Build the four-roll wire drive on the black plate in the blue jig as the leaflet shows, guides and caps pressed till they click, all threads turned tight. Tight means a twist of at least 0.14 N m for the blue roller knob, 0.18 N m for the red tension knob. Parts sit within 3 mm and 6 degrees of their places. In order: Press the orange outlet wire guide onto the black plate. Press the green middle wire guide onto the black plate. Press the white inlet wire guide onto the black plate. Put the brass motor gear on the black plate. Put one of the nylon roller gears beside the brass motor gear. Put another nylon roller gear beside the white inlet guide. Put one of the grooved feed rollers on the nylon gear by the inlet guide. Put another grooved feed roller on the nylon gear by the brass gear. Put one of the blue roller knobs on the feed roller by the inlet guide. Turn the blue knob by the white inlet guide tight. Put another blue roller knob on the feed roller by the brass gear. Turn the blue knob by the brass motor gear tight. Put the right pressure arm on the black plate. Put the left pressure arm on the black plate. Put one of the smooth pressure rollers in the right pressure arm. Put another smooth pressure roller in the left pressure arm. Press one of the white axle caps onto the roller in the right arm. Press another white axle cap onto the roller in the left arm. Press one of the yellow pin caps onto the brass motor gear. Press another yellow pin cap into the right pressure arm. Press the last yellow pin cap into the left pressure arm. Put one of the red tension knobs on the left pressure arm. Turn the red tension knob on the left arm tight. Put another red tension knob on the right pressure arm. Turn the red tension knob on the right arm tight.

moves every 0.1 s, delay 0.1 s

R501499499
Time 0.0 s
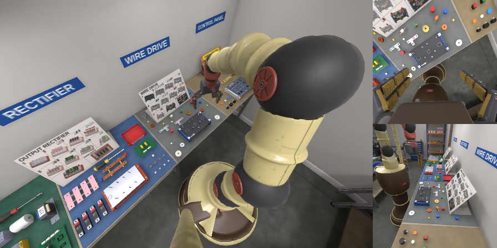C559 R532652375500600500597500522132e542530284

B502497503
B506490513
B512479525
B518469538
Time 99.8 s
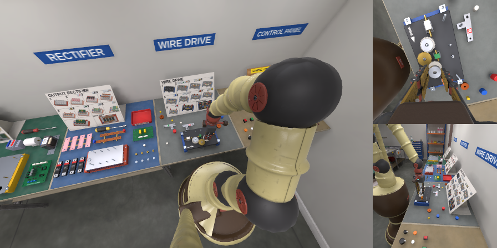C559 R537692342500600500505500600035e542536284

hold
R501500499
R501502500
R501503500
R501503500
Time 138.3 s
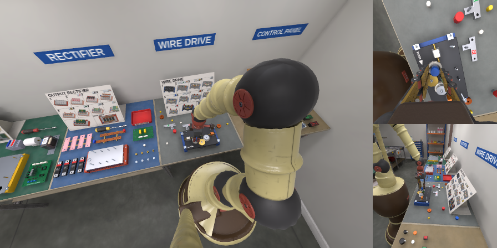C559 R518695338500600500494500600032e536537285

R501498499500447500500
R501498499500447500500
R501499499500447500500
R501499499500447500500
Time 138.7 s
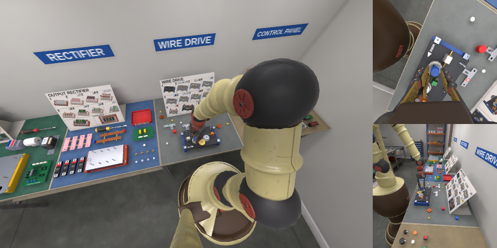C559 R518694338501600500426500567032e536537285

R501499499500448500500
R501499500500454501500
R501499499500463501500
R502498499500478500500
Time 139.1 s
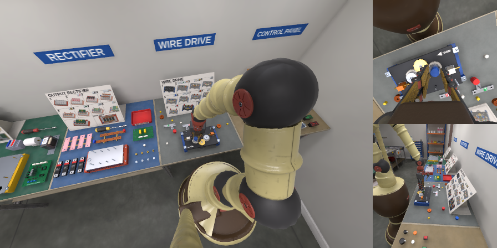C559 R518695338500600500400500503032e536537285

R502498499500491500500
hold
hold
R501499499500501500485
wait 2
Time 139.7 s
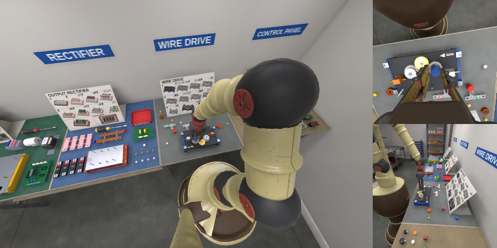C559 R518695338500600500401500490032e536537285

hold
hold
hold
hold
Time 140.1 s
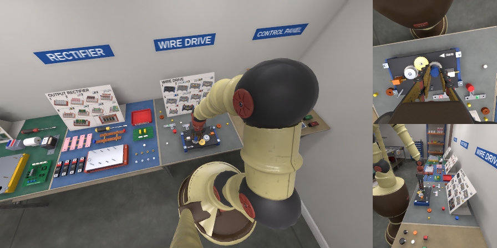C559 R518695338500600500401500490025e536537285

hold
R502498500500500500504
R502498500500510500500
R502498500501523500500
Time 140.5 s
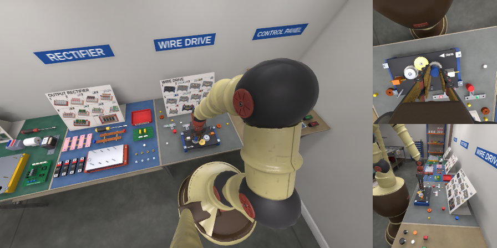C559 R518695338500600500400500491024e536537285

R502498500501537500500
R502498500500547500500
R502498500500552500500
R502498500500554500500
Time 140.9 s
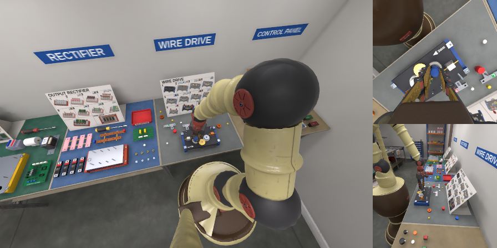C559 R518695338500600500411500546024e536537285

R502498499500554500500
R502498499500553500500
R502498499500553500500
R502498499500554500500
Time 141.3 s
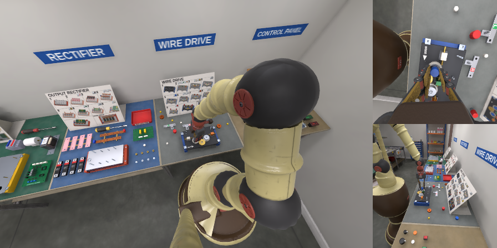C559 R518695338500600500468500595024e536537284

R502498499500554500500
R502498499500554500500
R502498499500553500500
R502498498500553500500
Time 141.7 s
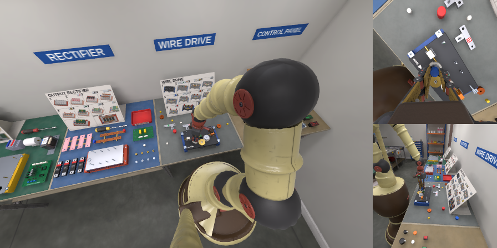C559 R518695338500600500544500590024e536537284

R502498498500554500500
R502498498500554500500
R502498498500554500500
R502498498500553500500
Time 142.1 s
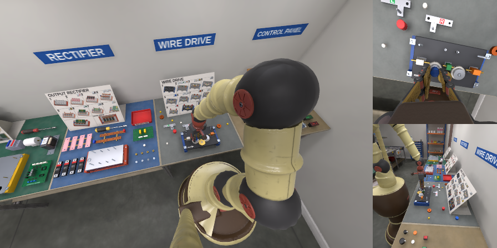C559 R518695338500600501594500534024e536537284

R501498498500553500500
R501498498500554500500
R501498498500554501500
R501498498500554501500
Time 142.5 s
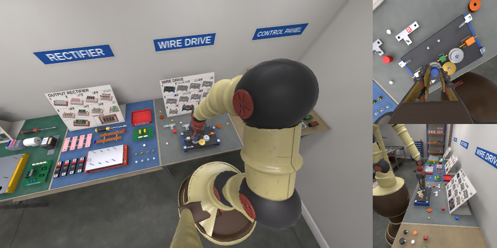C559 R518695338501600500591500459024e536537284

R501498498500553501500
R501498499500553501500
R501498499500554500500
R501498499500554500500
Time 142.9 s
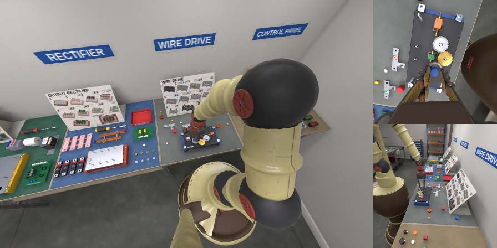C559 R518695338500600500536500407024e536537284

R501498499500553500500
R501498499500553501500
R501498499501553500500
R501498499500552500500
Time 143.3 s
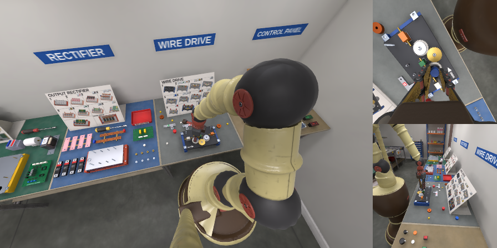C559 R518695338500600500460500408024e536537285

R501498500500546500500
R501498500500537500500
R501498500500522500500
R501498500501509500500
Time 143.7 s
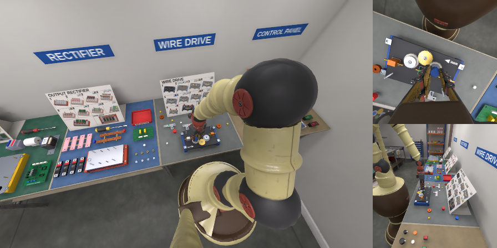C559 R518695338500600500415500447024e536537285

hold
hold
R501498500500500500510
R501498500500500500508
hold
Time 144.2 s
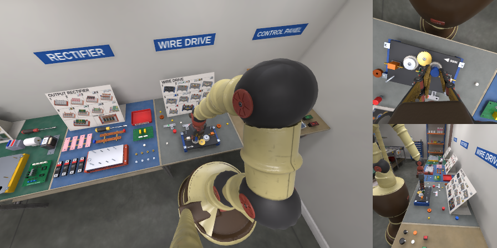C559 R518695338500600500413500451024e536537285

hold
hold
hold
R502499498500499500500
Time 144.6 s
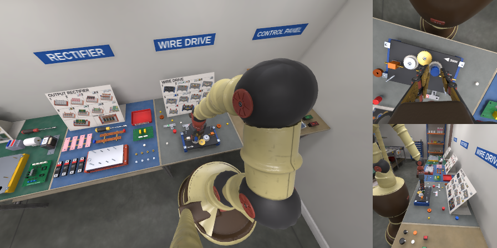C559 R518695338500600500413500451033e536537285

R502499498500489500500
R501499499500477500500
R501499499500463500500
R501498499500453500500
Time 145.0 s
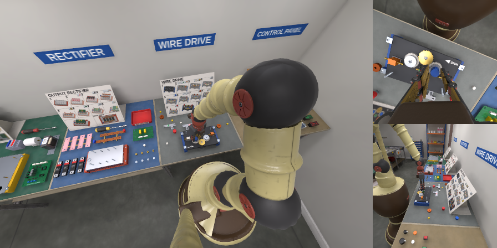C559 R518695338500600500422500437032e536537285

R501498499500448500500
R501498500500448500500
R501499500500447500500
R501499499500447501500
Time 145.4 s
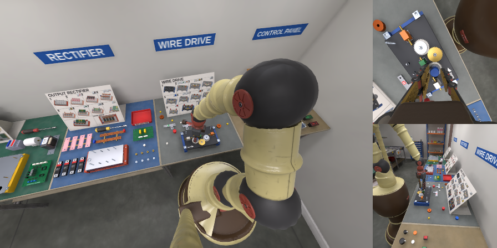C559 R518695338501600500482500402032e536537285

R502499499500447501500
R502498499500447500500
R501498499500447500500
R501499499500447500500
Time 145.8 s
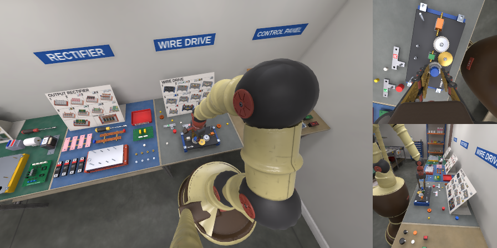C559 R518695338500600500556500417032e536537285

R501499500500447500500
R501499500500447500500
R501498499500448500500
R501498499500448500500
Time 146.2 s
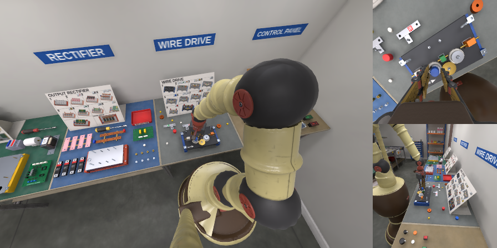C559 R518695338500600500598500480032e536537285

R501498499500447500500
R501499499500447500500
R501499499500447500500
R501499500500447500500
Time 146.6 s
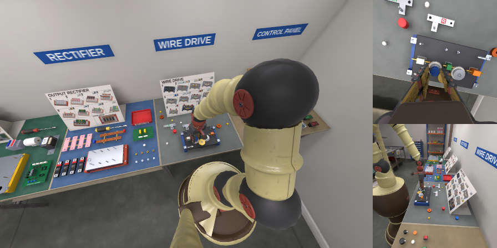C559 R518695338500600500584500554032e536537285

R502499500500447500500
R502499499500447500500
R501498499500447500500
R501498499500447500500
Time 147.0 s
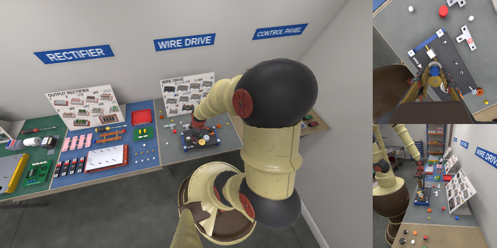C559 R518695338500600500522500597032e536537285

R501499499500447500500
R501499499500447500500
R501499499500447500500
R501498499500448501500
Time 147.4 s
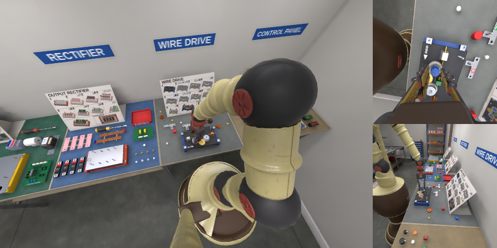C559 R518695338501600500448500585032e536537285

R501498499500448501500
R501498500500448500500
R501499500500454500500
R501499499500463500500
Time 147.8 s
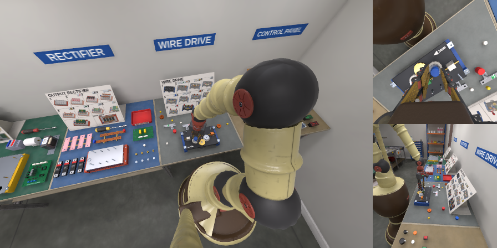C559 R518695338500600500403500526032e536537285

R502499499500477500500
hold
hold
hold
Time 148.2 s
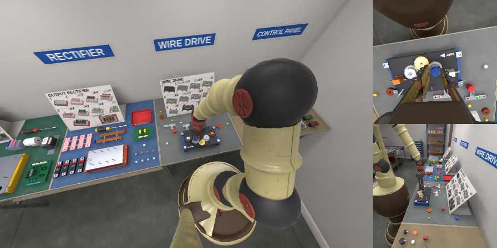C559 R518695338501600500401501489032e536537285

R501498499500500501485
hold
hold
hold
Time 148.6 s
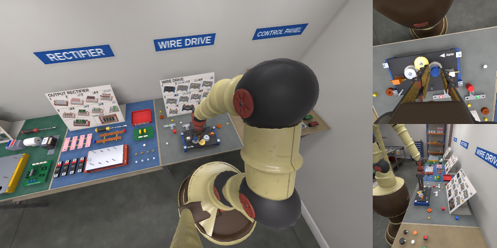C559 R518695338500600500401500490030e536537285

hold
hold
hold
hold
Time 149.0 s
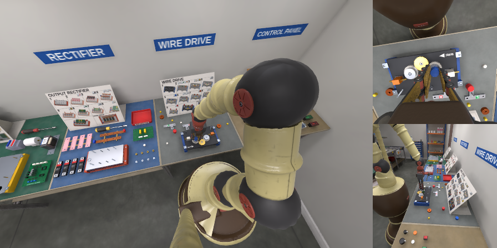C559 R518695338500600500401500490024e536537285

R502499500501505500504
R502499500501517499500
R502499500500531499500
R502499500500543500500
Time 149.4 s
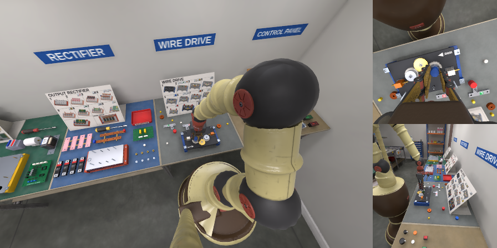C559 R518695338500600500400500506024e536537285

R502499500500551500500
R502499500500554500500
R502499499500555500500
R502499499500555500500
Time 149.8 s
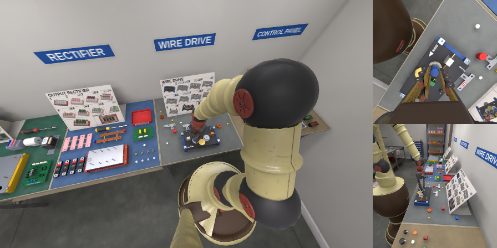C559 R518695338500600500429500571024e536537285

R502499499500554500500
R502499499500554500500
R502499499500555500500
R502499499500555500500
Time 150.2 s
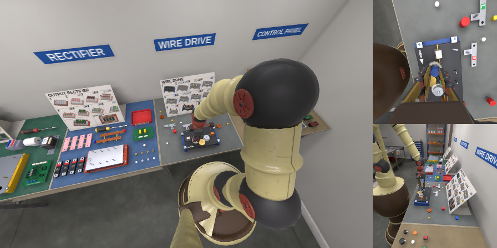C559 R518695338500600500500500600024e536537285

R502499499500555500500
R502499498500555500500
R502499498500555500500
R502499498500554500500
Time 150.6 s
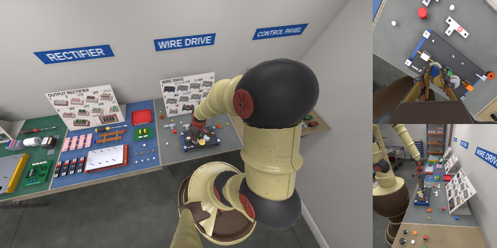C559 R518695338500600501571500571024e536537284

R502499498500554500500
R502499498500555500500
R501499498500555500500
R501499498500555500500
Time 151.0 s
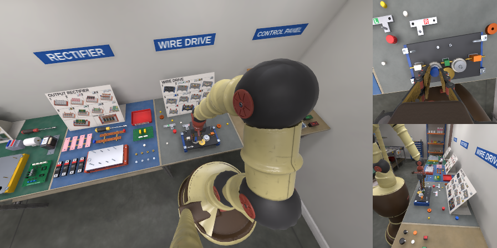C559 R518695338500600501600500500024e536537284

R501499498500555501500
R501499498500555501500
R501499499500551500500
R501499500500543500500
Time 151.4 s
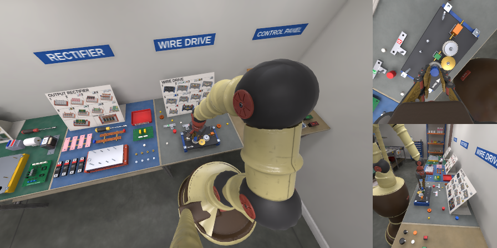C559 R518695338500600501571500429025e536537284

R501499499500532500500
R502499499500517500500
hold
R502499499500501501500
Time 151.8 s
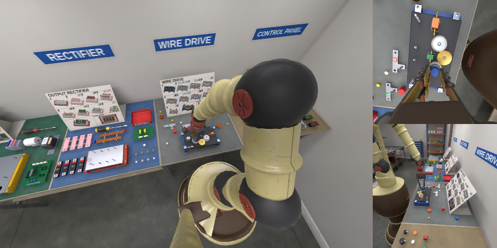C559 R518695338501600500540500409024e536537285

hold
hold
R501499499500507500490
R501499499500514500500
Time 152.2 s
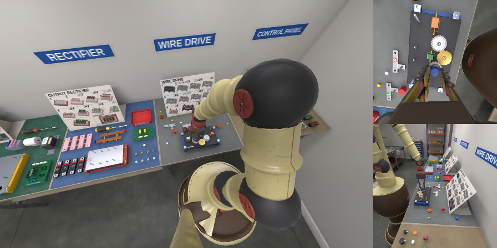C559 R518695338500600500539500408024e536537285

R501499499500521500500
R502499499500525500500
R502499499500524500500
R502499499500520500500
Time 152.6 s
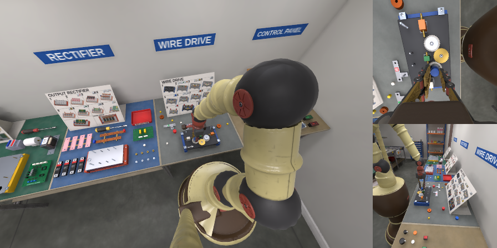C559 R518695338500600500510500401025e536537285

R502499499500512500500
hold
hold
R501498499500501500515
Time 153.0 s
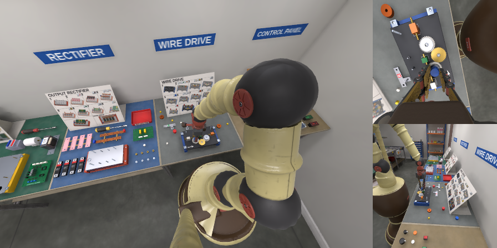C559 R518695338500600500496500400024e536537285

hold
hold
hold
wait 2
R501499500
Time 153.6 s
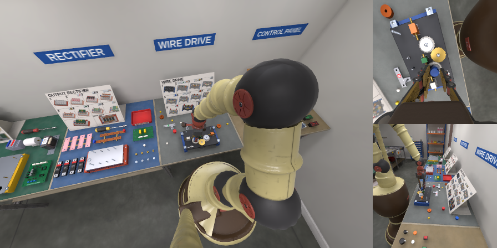C559 R518695338500600500496500400031e536537285

hold
R501497500
R502489499
R503481500
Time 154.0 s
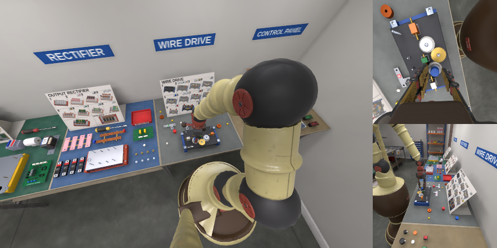C559 R518695338500600500496500400039e536537285

R511481509
R520486519500499500500
R530493531500498500500
R536496538501498499500
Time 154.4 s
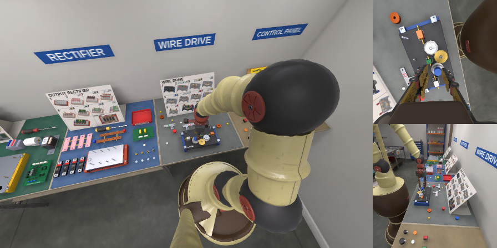C559 R522688343500600500496500400039e538535282

R538498542502497499500
R538498542502496499500
R538500542502496499500
R537501543502496499500
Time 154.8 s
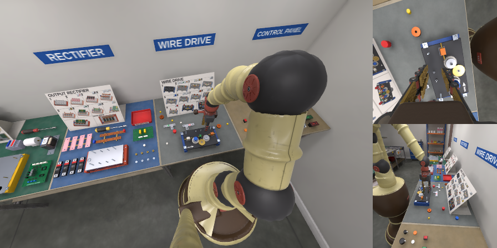C559 R537688359499600501501501400039e542537291

R536502544502496499500
R535503545503496499500
R534504546503496499500
R532505546502495499500
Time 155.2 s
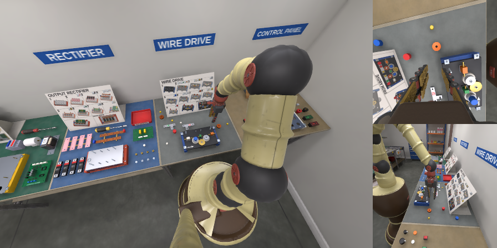C559 R552689377499600503506503400039e547542304

R530507547502495499500
R528508548503496500500
R525510548503496500500
R523511549503496499500
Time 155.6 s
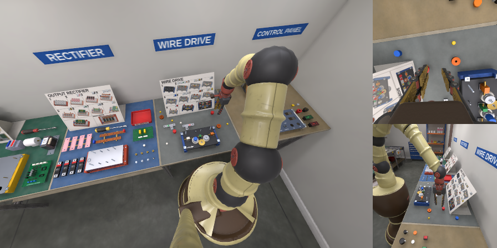C559 R564692397499600505513505401039e554550318

R518514550502496499500
R513516550502497500500
R506518546502498500500
R500517541503498499500
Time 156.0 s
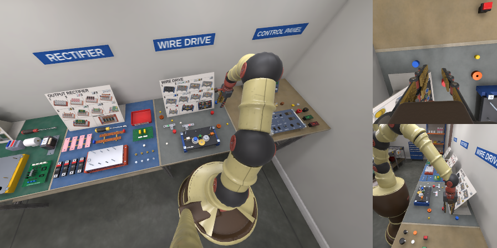C559 R572699417498600506518506402039e558562333

R494515531
R491512522
R492509514
R494505509501500500500
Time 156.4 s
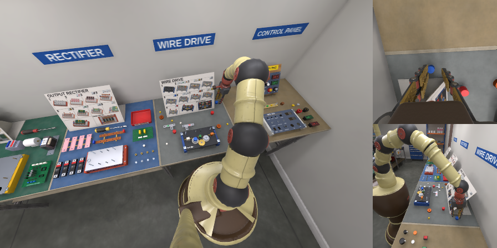C560 R572706431499600507520507402039e558573342

R496502504
hold
hold
hold
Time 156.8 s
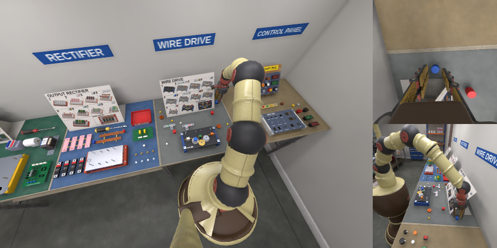C560 R570708434499600508520508402039e558576344

R499498499
hold
R498498499
R497497499
hold
